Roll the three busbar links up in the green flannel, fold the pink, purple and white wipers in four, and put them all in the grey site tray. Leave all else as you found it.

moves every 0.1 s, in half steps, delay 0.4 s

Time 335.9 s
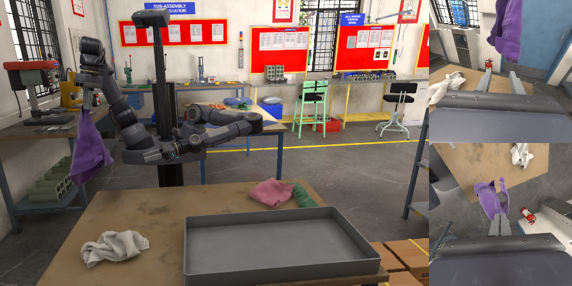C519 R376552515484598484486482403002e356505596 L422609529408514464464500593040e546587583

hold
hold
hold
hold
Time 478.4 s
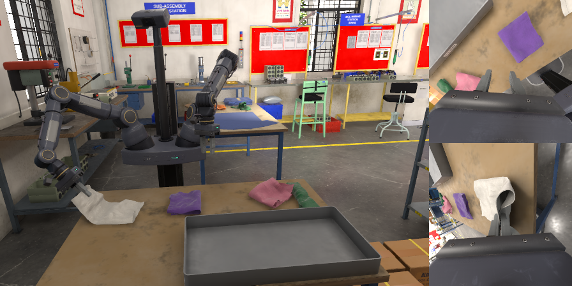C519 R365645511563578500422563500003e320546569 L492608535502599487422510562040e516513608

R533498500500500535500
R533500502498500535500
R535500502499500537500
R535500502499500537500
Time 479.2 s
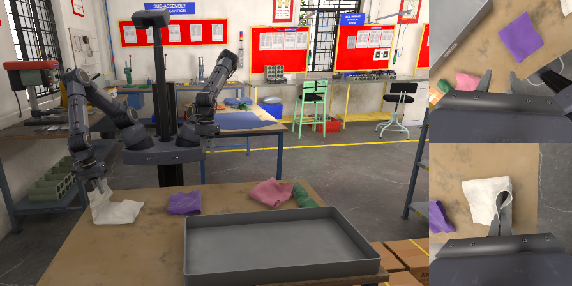C519 R378642511518598500402518499003e349528562 L492608535502599486422510562040e516513608

R527504502499500531500
R525508502499500529500
R525510502499500529500
R525514502499500529500
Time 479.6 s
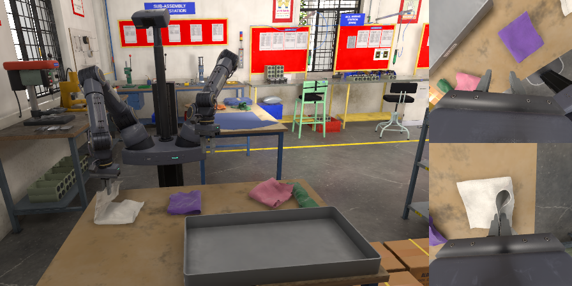C519 R386643511493600500400493499003e368526559 L492608535502599486422510562040e516513608

R525516500499500529500
R525518500498500527500
R525518502500500527500
R527522502501500529500
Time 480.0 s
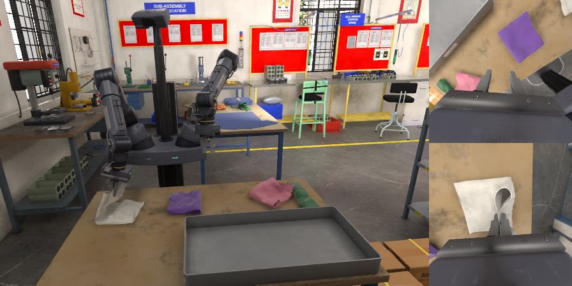C519 R390644510475597500403475499003e385528557 L492608535502599486422510562040e516513608

R531526501499500529500
R527524502498500525500
R523520503498500519500
R513510501500500510500
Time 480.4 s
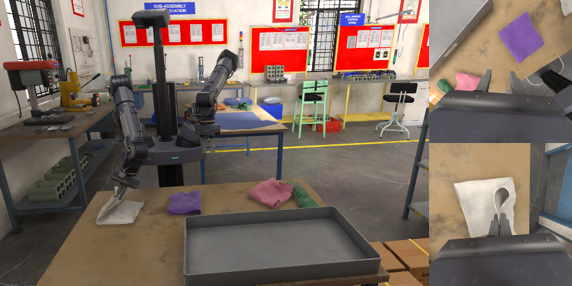C519 R396648510454589500411454500003e400535555 L492608535502599486422510562040e516513608

hold
hold
hold
hold
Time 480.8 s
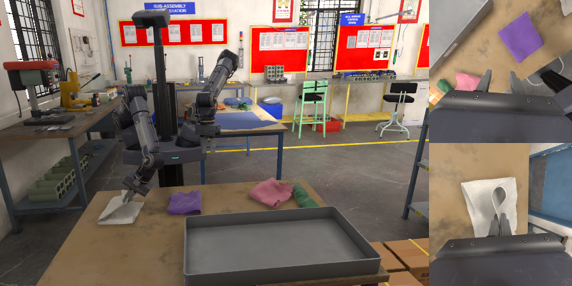C519 R402652510440580499420440500003e413546554 L492608535502599486422510562040e516513608

hold
R496500501
hold
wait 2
R505504503499500506500
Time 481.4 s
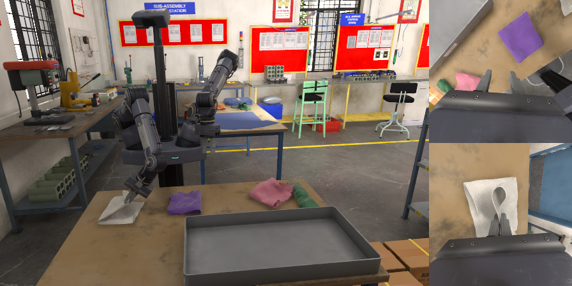C519 R403653510437578500422437500003e414547554 L492608535501599486422510562040e516513608

R511508503499500513500
R515514504500500516500
R515518504500500518500
R511520503500500518500
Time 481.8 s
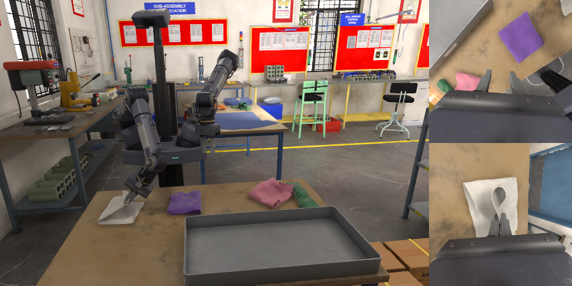C519 R403654510437578500422437500003e414547554 L492608535501599486422510562040e516513608

R509520504500500516500
R505514503499500513500
R502510501498500511500
R500506500
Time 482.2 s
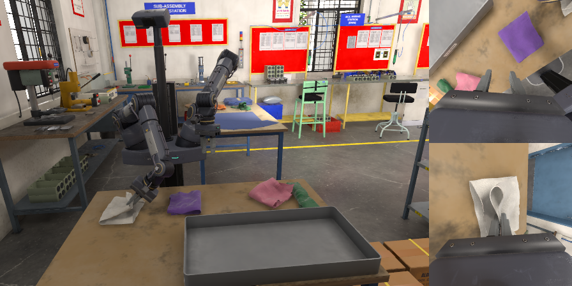C519 R406656511430571500429430500003e421555554 L492608535501599486422510562040e516513608

hold
hold
hold
R499498502500500500506
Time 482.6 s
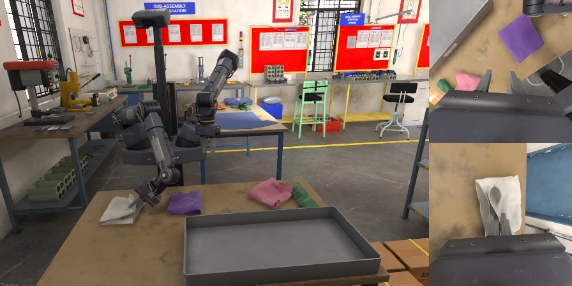C519 R407660511423564500436423500003e426563555 L492608535501599486422510562040e516513608

hold
hold
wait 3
R499500502500500500508
hold
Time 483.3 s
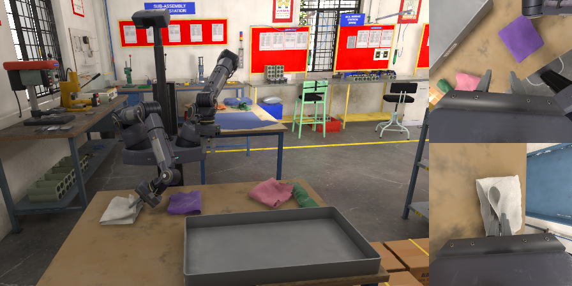C519 R407660511422563500437422500004e426564555 L492608535501599486422510562040e516513608

hold
R498498500
R502494501
R515488501
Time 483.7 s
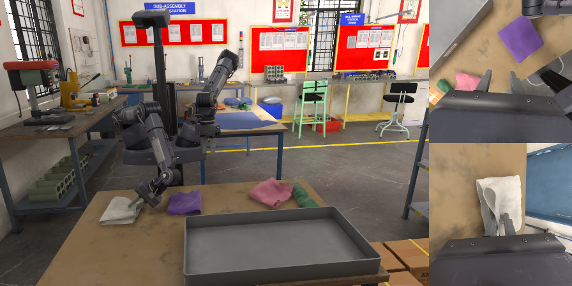C519 R407660511422563500437422500016e426564555 L492608535501599486422510562040e516513608

R530482503
R542476504
R544474504
R538478503
R521486503
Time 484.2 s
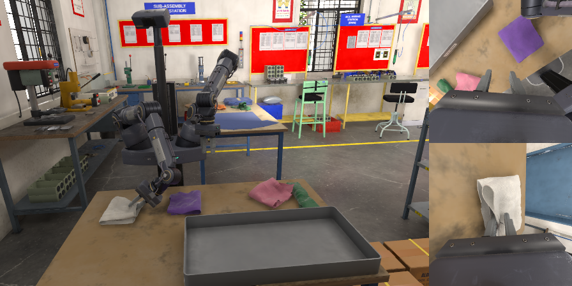C519 R409659511422563500437422500016e426564555 L492608535501599486422510562040e516513608

R509492502
hold
hold
R494494499501500494504 L498502500500498500500
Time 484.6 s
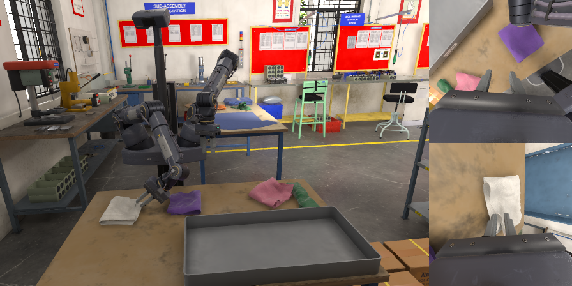C519 R417655511422563500437422500016e429564557 L492608535501599486422510562040e516513608

R488488501499500488509 L498508500500494500500
R478478501499500480500 L496514499502488501500
R472472503499500471506 L496520499502484501500
R466468502500500465500 L495526497504480501500
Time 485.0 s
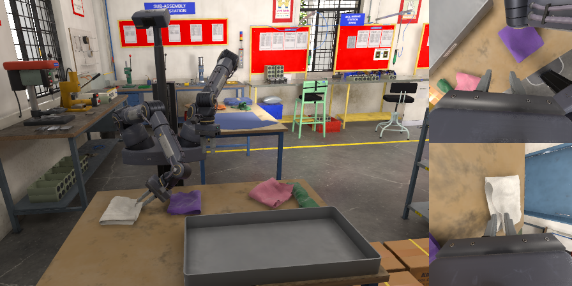C519 R419654511422563500437422500016e430564558 L492608535501599486422510562040e516513608

R460468504501500463500 L495532495505478503500
R457470502501500463500 L497534495505476503500
R459476502499500463500 L495534495505476503500
R462486503500500467500 L493536498505476503500
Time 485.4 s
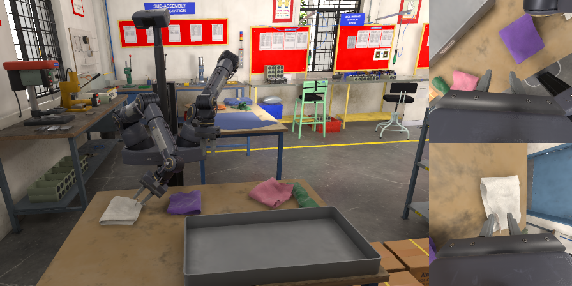C519 R415650511431573499427431500029e423552557 L492611535502599488417508556040e516514606

R462494503501500471510 L493538498503478503500
R459504502504498472500 L491544496503478503500
R457508502502496473500 L486550495503476505504
R451514502501496471500 L484558494503474505500
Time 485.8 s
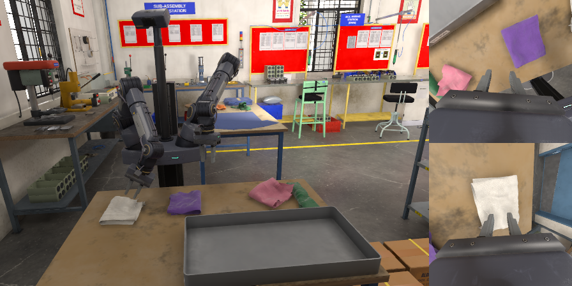C519 R408645511450587499413450500029e406536557 L491617534501600491410505544040e517517599

R451516502501496471504 L484560494503474505500
R449520502501496471500 L482564492504474507500
R451520502502494473500 L480564493504474507500
R453520501502494475500 L480562495503474505500e501540452
